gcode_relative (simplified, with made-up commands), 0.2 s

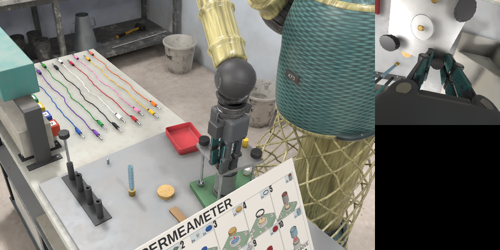R 599 205 213, 1 -1 -100, -7 100 -1, 26. Base. Camera 1047 772 840, -41 -69 -59, -87 49 4

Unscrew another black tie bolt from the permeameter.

G91 G1 X-0.1 Y-0.3 Z0.2 A-0.1 B0.3 C24.5 S20.9
